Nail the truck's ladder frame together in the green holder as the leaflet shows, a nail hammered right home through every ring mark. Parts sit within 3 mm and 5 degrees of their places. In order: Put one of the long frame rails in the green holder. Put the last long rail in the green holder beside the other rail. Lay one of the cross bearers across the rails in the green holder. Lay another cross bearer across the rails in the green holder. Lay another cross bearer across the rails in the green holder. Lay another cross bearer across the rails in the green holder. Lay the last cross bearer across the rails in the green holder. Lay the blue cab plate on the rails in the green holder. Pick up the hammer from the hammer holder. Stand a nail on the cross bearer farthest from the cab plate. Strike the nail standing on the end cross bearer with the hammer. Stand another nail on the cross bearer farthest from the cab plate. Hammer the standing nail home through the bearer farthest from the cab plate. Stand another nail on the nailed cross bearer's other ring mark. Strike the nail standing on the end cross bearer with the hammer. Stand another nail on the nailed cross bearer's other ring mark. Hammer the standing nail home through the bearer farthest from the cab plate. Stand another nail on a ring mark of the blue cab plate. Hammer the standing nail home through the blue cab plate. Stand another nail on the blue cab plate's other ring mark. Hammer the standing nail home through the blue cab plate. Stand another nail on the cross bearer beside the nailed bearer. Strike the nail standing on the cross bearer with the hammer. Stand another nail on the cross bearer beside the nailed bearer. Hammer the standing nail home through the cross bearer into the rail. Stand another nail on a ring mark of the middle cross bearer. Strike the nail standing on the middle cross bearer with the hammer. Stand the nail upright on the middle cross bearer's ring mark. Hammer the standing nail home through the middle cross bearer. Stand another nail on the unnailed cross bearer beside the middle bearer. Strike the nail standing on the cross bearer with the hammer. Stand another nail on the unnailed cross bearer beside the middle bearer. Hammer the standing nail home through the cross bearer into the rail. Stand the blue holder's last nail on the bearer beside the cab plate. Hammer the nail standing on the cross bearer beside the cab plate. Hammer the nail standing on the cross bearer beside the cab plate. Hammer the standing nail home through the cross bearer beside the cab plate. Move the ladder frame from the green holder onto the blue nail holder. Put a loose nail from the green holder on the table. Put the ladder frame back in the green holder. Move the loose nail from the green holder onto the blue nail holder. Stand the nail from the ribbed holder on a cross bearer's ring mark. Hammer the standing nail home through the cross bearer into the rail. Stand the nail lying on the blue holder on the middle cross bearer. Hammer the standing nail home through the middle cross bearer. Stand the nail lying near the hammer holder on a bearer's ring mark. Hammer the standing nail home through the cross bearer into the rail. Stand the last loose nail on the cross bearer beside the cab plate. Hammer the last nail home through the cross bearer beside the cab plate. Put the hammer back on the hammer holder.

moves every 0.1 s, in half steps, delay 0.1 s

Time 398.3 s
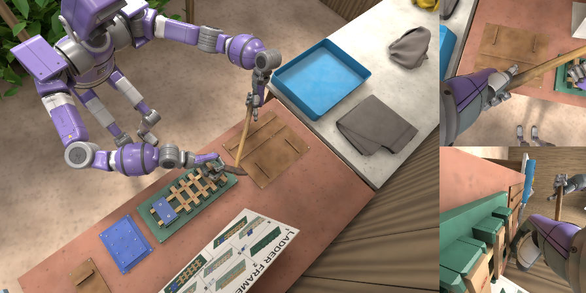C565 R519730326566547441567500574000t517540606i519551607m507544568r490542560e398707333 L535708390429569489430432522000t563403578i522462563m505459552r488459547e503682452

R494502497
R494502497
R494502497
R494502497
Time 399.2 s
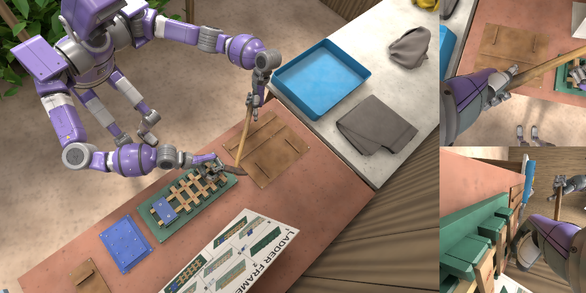C565 R517730325566547441567500574000t517540606i519552607m507544568r490542560e397708332 L535708390429569489430432522000t563403578i522462563m505459552r488459547e503682452

R500492500498498500500
R508492505
R515498510
R513504507
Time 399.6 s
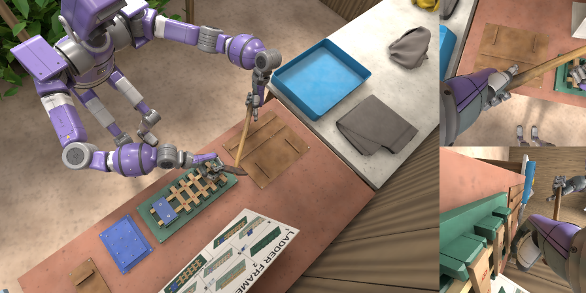C565 R519729326566547441566500575000t517540606i519551607m507544568r490542560e398707333 L535708390429569490430432522000t563403578i522462563m505459552r488459547e503682452

R506508503
R500508500
R498508500
hold
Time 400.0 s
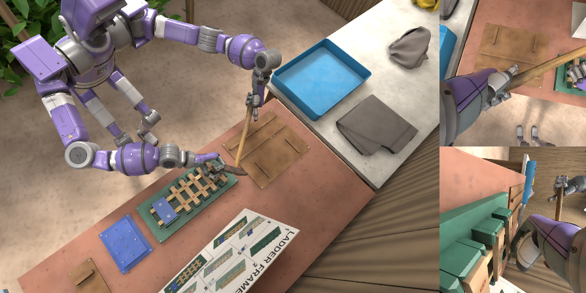C565 R519730326566546441566500575000t517540606i519551607m507544568r490542560e399707333 L535708391429570489430432522000t563403578i522462563m505459552r488459547e503682452

Rt500503499i500497499
Rt501504499i501496499m500500499r500500499
Rm500500498r500501498
hold
R496508498m500500498r500501498
R494508497i500496498
R492510495
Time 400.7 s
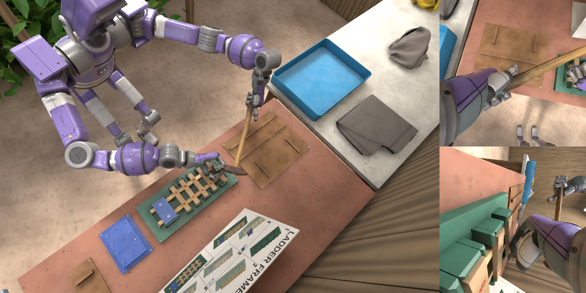C565 R519730326566546442566500575000t518540606i520551608m507544565r490543558e398707333 L535708391429569489430432522000t563403578i522462563m505459552r488459547e503682452

R492508495
R492508495
R492508495
R492508495
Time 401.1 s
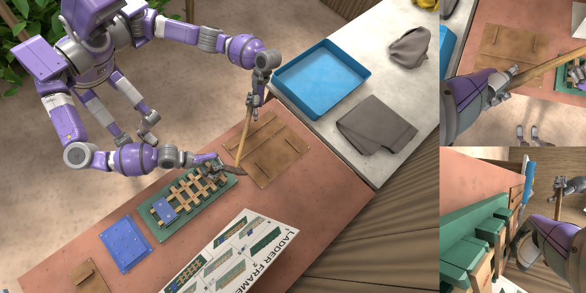C565 R518730326566546442566500575000t518540606i519551608m507544565r490543557e397708333 L535708391429569489430432522000t563403578i522462563m505459552r488459547e503682452

R492508495
R492508495
hold
hold
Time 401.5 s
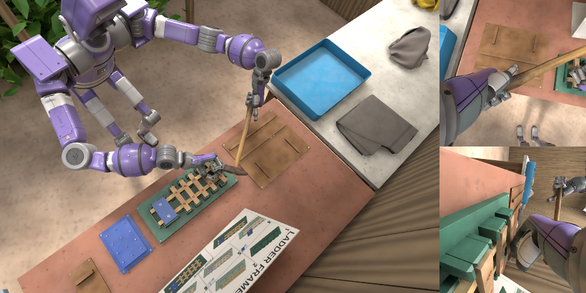C565 R517730325566547442566500575000t518540606i519551607m507544565r490543557e396708332 L535708391429569489430432522000t563403578i522462563m505459552r488459547e503682452

hold
R498492502500502502500t500502499i500498499
R497478506500504502500t500495500i499506500m500500502r500498503
R496474516500508500500t500488501i498515501m500499507r500497507
R495484524500512500500t500486500i498517500m500500505
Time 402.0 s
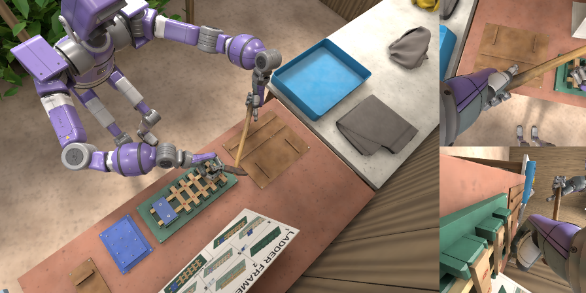C565 R516727326565547440568501574000t517538606i519554607m507544566r490541559e397708332 L535708390429569490430432522000t563403578i522462563m505459552r488459547e503682452

R496494518r500500506
R497498506500504498500t499494500m499500504
Rt500497500
Ri500501500
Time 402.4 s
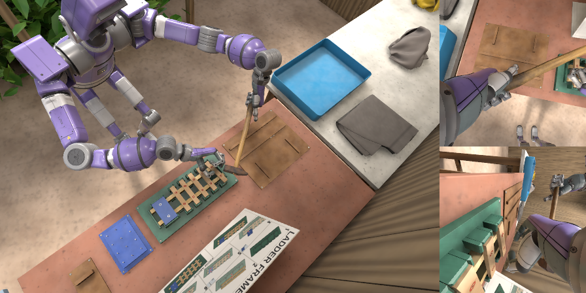C565 R516726329562547437572500570016t517525606i517569608m506543572r490541566e397710333 L535708390429569489430432522000t563403578i522462563m505459552r488459547e503682452

hold
hold
R502502498497500510500
R504504498492500519500
R506504497491502525500
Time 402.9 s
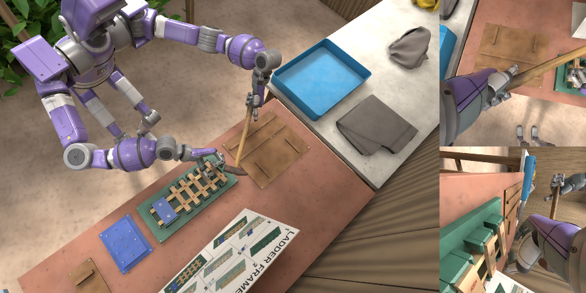C565 R516726328560549436571504570017t517524606i517570608m506543574r490541566e399707333 L535708390429569490430432522000t563403578i522462563m505459552r488459547e503682452

R506508497491502529500
R504508496491502527500
R504510496494502521500
R502516498497500512500
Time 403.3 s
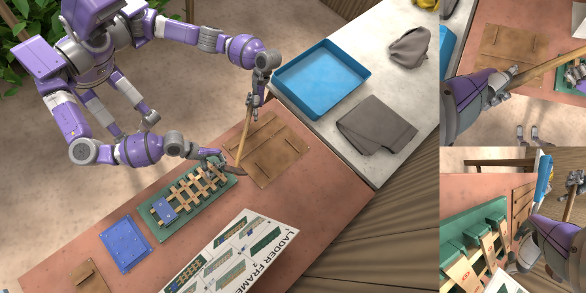C565 R517728327549554432570523568017t517524606i517570608m506543574r490541566e406701335 L535708390429569490430432522000t563403578i522462563m505459552r488459547e503682452

R498520498
R494516497
R492506497
R490500499
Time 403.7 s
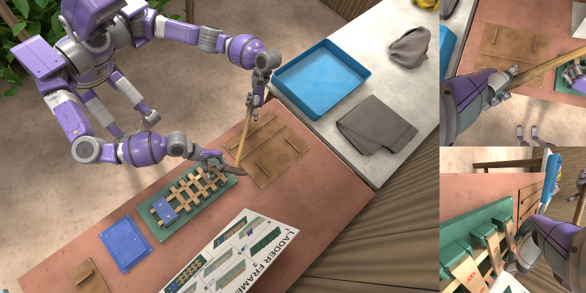C565 R516731327547555431569526568017t517524606i517570608m506543574r490541566e405702335 L535708390429569490430432522000t563403578i522462563m505459552r488459547e503682452

R490500497
R490500497
R490502497
hold
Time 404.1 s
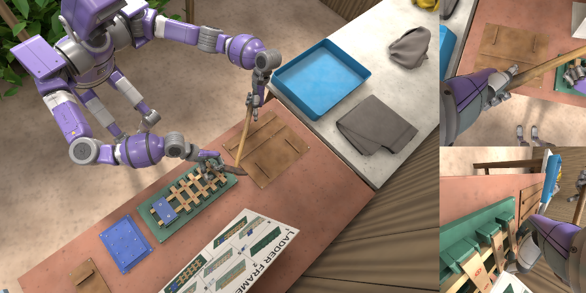C565 R514731326547555431569526568017t517524606i517570608m506543574r490541566e403703334 L535708390429569489430432522000t563403578i522462563m505459552r488459547e503682452

hold
hold
R504486504t500505500i500495500 L506482523
R507472507 L511464547
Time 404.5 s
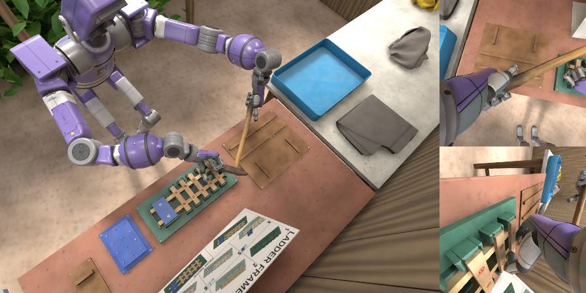C565 R514732326547555431569526568017t517524606i517570608m506543574r490541566e403702334 L535708391429569490430432522000t563403578i522462563m505459552r488459547e503682453

R510458503i500495500 L516448570e512474552
R512454497496500502500i500495500 L519440581e509458561
R523458490490494501500t500501500e511484505 L519438583e503448563
R534468484484488500500t500502500i500497500e527470511 L518444576e500450552
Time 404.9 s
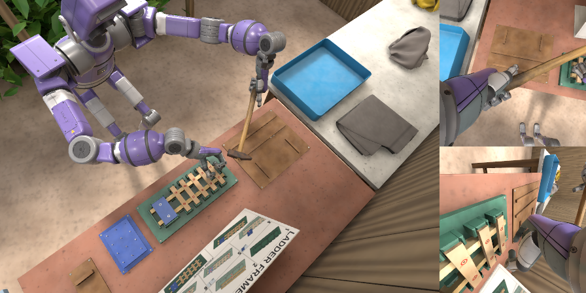C565 R517723326548554430568528568009t517529606i518564608m506543574r490541566e407698335 L538697406429570489430432522000t563403578i522462563m505459552r488459547e505674465

R547480479478484500500t500503500i500498500 L513456562
R553486478474482499500t500500499i500498499r500500499 L509468543
R551496479474482499500t501502499i501495498m500500498r500500497 L506484521e498480514
R549492479476484499500t500499500i500499500m500501500r500499500 L503492506
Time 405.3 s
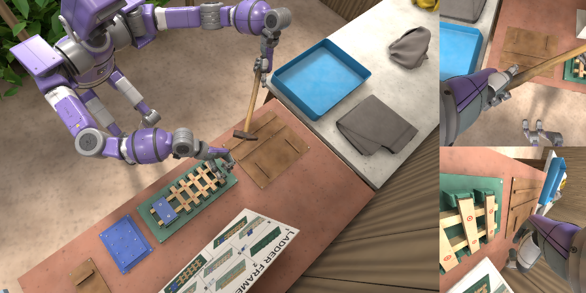C565 R527718322556542429560539570006t517531606i518561608m506543574r490541566e415692341 L541689418429569489430432522000t564403578i522461564m505459552r488460546e504668471

R538494484482486498500t500502499i500498499m500501500r500499500
R525498491488490499500t500501501i500502501m500500502r500500501
R513498493492496499500m500500501
hold
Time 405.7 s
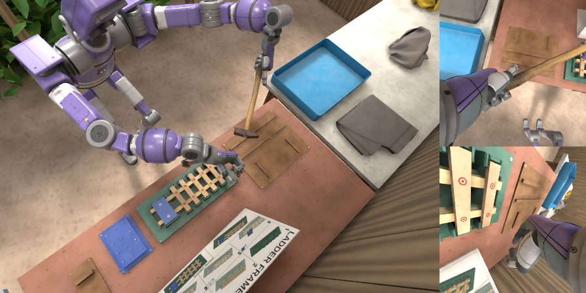C565 R535717319563533430554547570004t518533606i518561608m506543574r490540566e421691346 L541688418429569490430432522000t564403578i522461564m505459552r488460546e504667471

hold
hold
R488500485506506499500
R471500467512512497500
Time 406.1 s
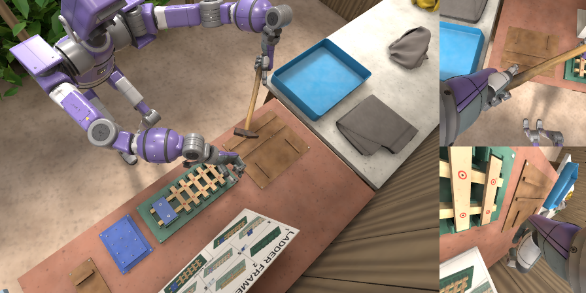C565 R534717318562533429555546569004t518533607i518561608m506543574r490540566e420691345 L541688418429569490430432522000t564403578i522461564m505459552r488460546e504667471

R458498447518518498500
R452498438523522496500
R449498434525524497500
R451498436525524497500
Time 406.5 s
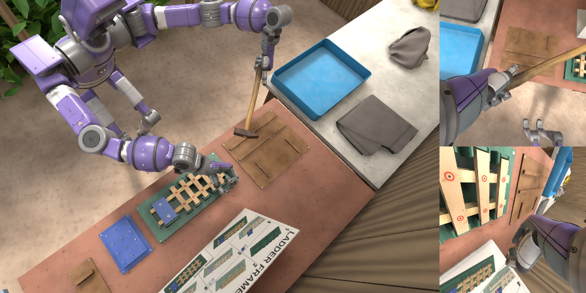C565 R524717305551544426566534566004t518533607i518561608m506543574r490540566e413692339 L541688418429569489430432522000t564403578i522461564m505459552r488460546e504667471

R451496436523524496500
R454498441521522496500
R463498454516516498500
R475498469512510499500
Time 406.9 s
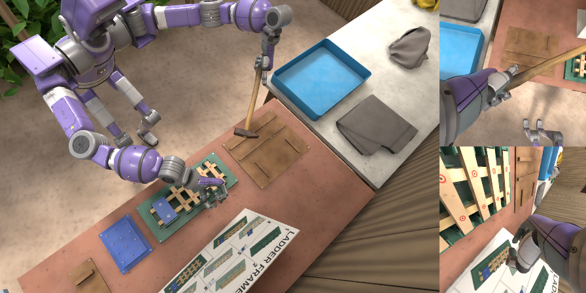C565 R514717293541554427577523560004t518533607i518561608m506543574r490540566e408692335 L541688418429569489430432522000t564403578i522461564m505459552r488460546e504667471

R488498483506506499500
hold
R500500500
hold
R496500500
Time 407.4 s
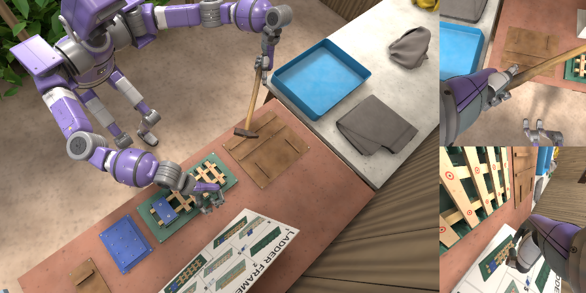C565 R512717290539556427579521558004t518533607i518561608m506543574r490540566e407692334 L541688418429569490430432522000t564403578i522461564m505459552r488460546e504667471

R475498493e472498481
R449496484
R422494473
R409494470
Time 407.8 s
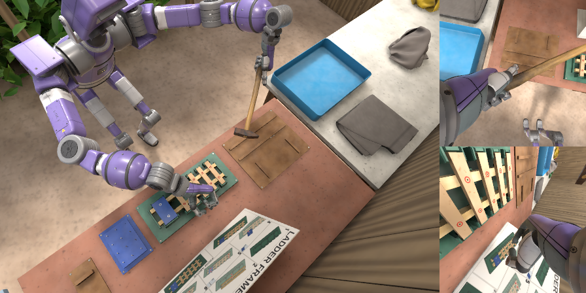C565 R503716287540555427579521558004t518533607i518561608m506543574r490540566e397693328 L541688418429569490430432522000t564403578i522461564m505459552r488460546e504667471

R403496467
R401494467
R401496471500502500500
R400498475500506498500e403498485
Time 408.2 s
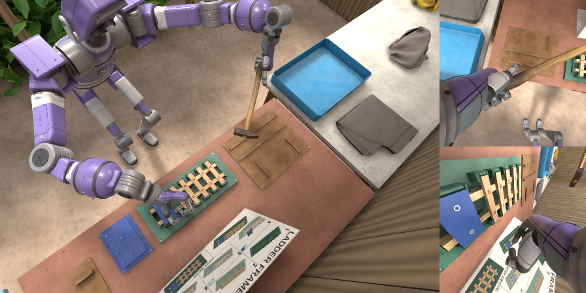C565 R482715280539555426579521558004t518533607i518561608m506543574r490540566e377695322 L541688418429569489430432522000t564403578i522461564m505459552r488460546e504667471

R399502485498512496500
R396508495497518492500
R399514505495522487500
R402516511494526485500
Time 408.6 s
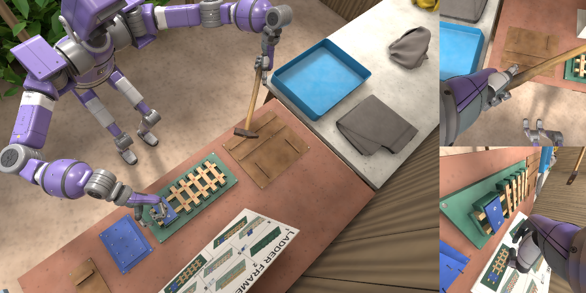C565 R459716278533551421587517547004t518533607i518561608m506543574r490540566e353695322 L541688418429569489430432522000t564403578i522461564m505459552r488460546e504667471

R404518518494530483500
R405518518494530483500
R405520518494530483500
R410524514494530483500
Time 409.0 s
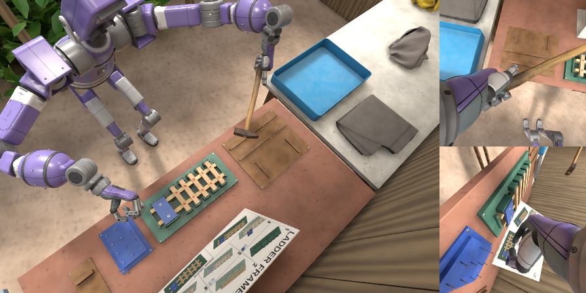C565 R438720282520544412596507526004t518533607i518561608m506543574r490540566e332694328 L541688418429569489430432522000t564403578i522461564m505459552r488460546e504667471

R431542503495524487500
R455560489497516492500
R478558483498508496500
R494544485
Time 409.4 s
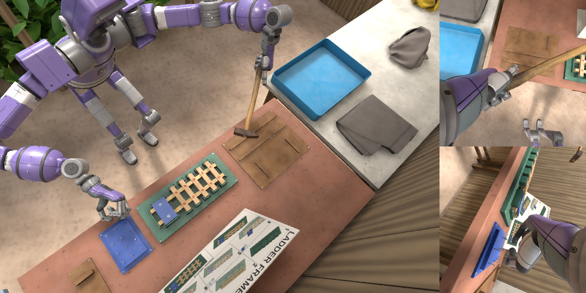C565 R427730280512540409599500514004t518533607i518561608m506543574r490540566e325694332 L541688418429569489430432522000t564403578i522461564m505459552r488460546e504667471

R501524490
R500510496
hold
hold
R501504490
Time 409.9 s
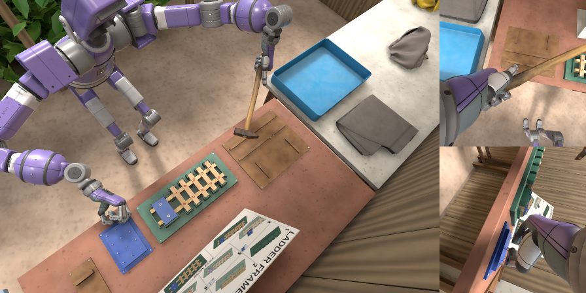C565 R427734279512540409599501513004t518533607i518561608m506543574r490540566e326695332 L541688418429569490430432522000t564403578i522461564m505459552r488460546e504667471

R502508478500502498500
R501512474502502498500
R502512478
R502506486
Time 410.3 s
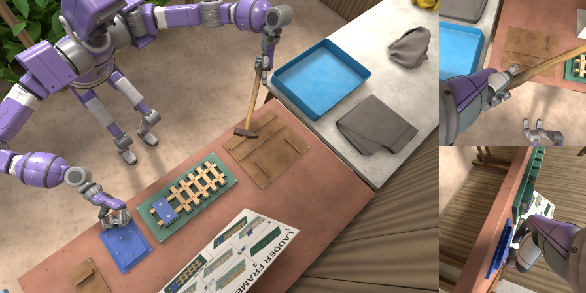C565 R427736275512541409599500513004t518533607i518561608m506543574r490540566e327697331 L541688418429569490430432522000t564403578i522461564m505459552r488460546e504667471

hold
hold
Rt500502500i500497500
Rt500505500i500495500
Ri500495500
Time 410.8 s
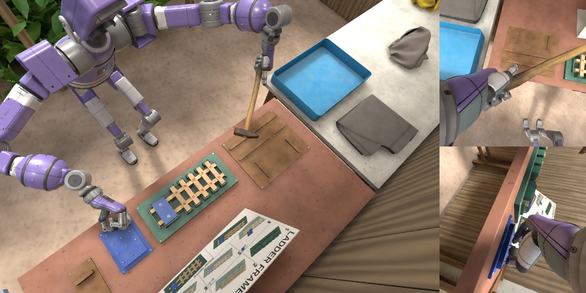C565 R428736274512541409599500513001t518535607i518559608m506543574r490540566e328697331 L541688418429569490430432522000t564403578i522461564m505459552r488460546e504667471

Ri501494500
Ri501495500
Ri501495499
Rt500502499
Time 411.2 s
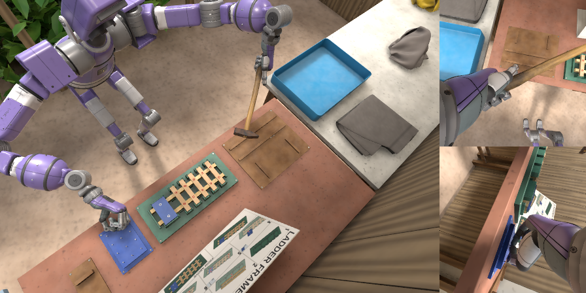C565 R428736274512541409599500513000t518538607i519553608m506543574r490540566e328697331 L541688418429569490430432522000t564403578i522461564m505459552r488460546e504667471

Rt500504500
Rt500504500
Rt500500499i500498499
Rt500502498i500496498m500500498r500500498
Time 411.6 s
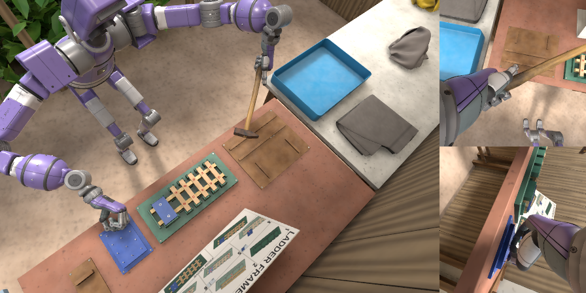C565 R427736274512541409599500513000t518540607i519552608m506543574r490540566e328697331 L541688418429569490430432522000t564403578i522461564m505459552r488460546e504667471

Rm500500497r500500497
Rt500503498m500500497
Rm500500497r500500497
Rm500500497r500500497
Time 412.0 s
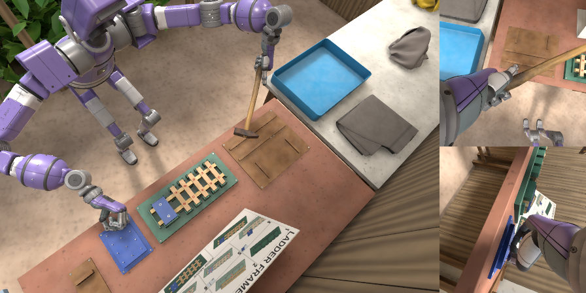C565 R428736274512541409599500513000t518540606i519551607m506543570r490540562e328697331 L541688418429569490430432522000t564403578i522461564m505459552r488460546e504667471

Rm500500497
Rm500500497r500500497
hold
Rm500500497r500501498
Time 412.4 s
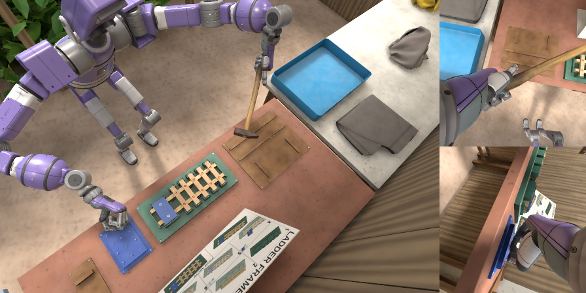C565 R428736274512541409599500513000t518540606i519551607m506544567r490541559e328697331 L541688418429569490430432522000t564403578i522461564m505459552r488460546e504667471

hold
R500500500
R500498502
R500494502
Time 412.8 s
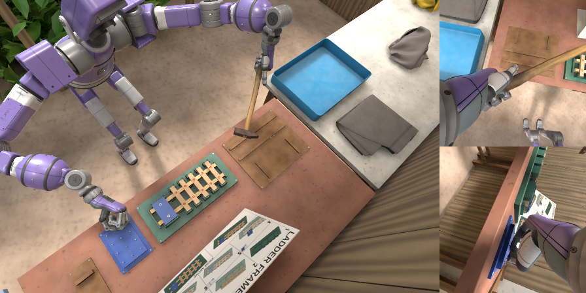C565 R428736274511541409599500512000t518540606i519551607m506544565r490541558e328697331 L541688418429569490430432522000t564403578i522461564m505459552r488460546e504667471

R500490500
R500490500t500502499m500501500r500501500
R498490502i500498499m500501501r500500501
R498488502m500500502
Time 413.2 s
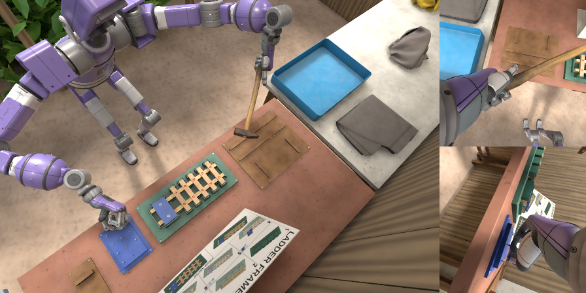C565 R428734274512541409599500513000t518540606i519551607m506544565r490542558e327696331 L541688418429569490430432522000t564403578i522461564m505459552r488460546e504667471

R500488500m500500503r500500502
R500492500
Rr500500501
hold
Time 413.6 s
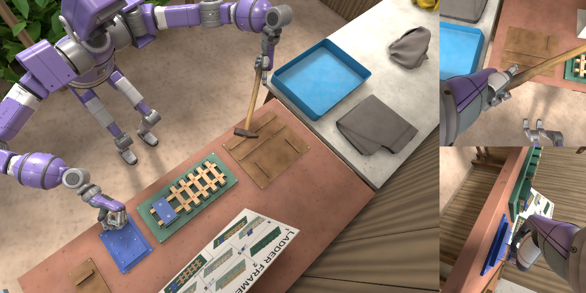C565 R427732274512541410599500513000t518540606i519551607m506544567r490542560e327696331 L541688418429569490430432522000t564403578i522461564m505459552r488460546e504667471

hold
hold
hold
hold
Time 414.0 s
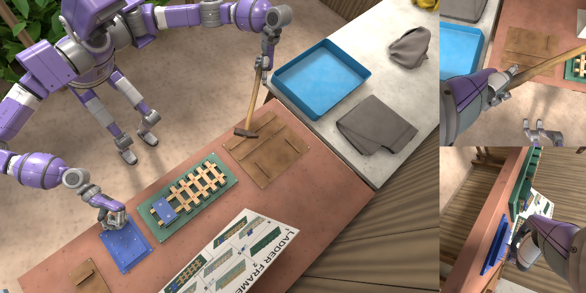C565 R427732274512541409599500513000t518540606i519551607m506544567r490542560e327696331 L541688418429569490430432522000t564403578i522461564m505459552r488460546e504667471

hold
hold
Rt500503499i500497499
Rm500500499r500500499
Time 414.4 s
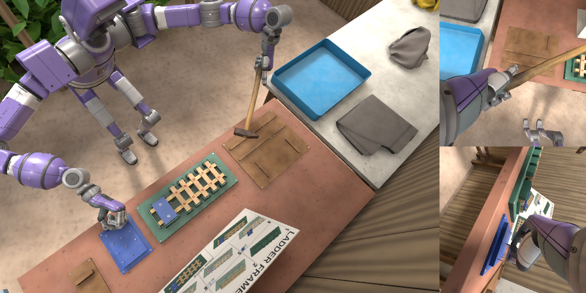C565 R427732274512541409599500513000t518540606i519550607m506544567r490542560e327696331 L541688418429569490430432522000t564403578i522461564m505459552r488460546e504667471

hold
Ri501497498m500500498
Rt501504498r500500499
hold
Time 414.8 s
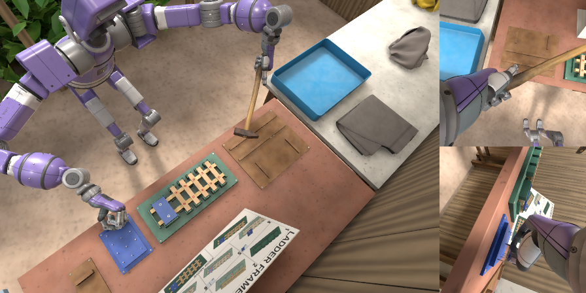C565 R427732274512541409599500513000t518540606i520550608m506544566r490542559e327696331 L541688418429569490430432522000t564403578i522461564m505459552r488460546e504667471

hold
R498486518t500502499i500500499m500500504r500499503
R496480534t500499500i500502500m500500506r500499505
R495500528t500494500i499507500m500500506r500499506
